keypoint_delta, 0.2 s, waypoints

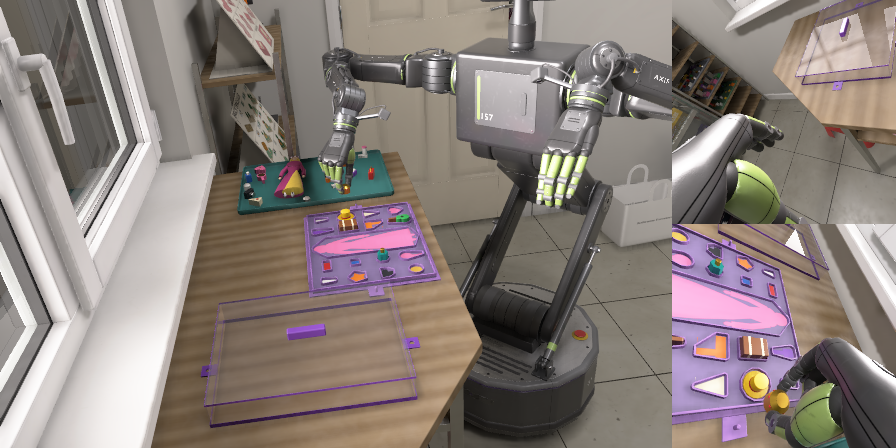R -51 682 1398, 0 100 1, -48 1 -88, 11, tips 15 28 124, 16 64 125, 6 45 63, -10 43 56, -22 42 50. L 348 520 986, 0 100 0, 65 0 76, 96, tips 15 12 123, 21 -106 124, 4 -106 125, -13 -107 122, -28 -104 102. Base. Camera 762, -5 49 87, 99 11 0

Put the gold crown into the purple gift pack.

R521500444495501488506500507t501512497i502489497m500500500r500500500l500500500 L500500500 B500500500
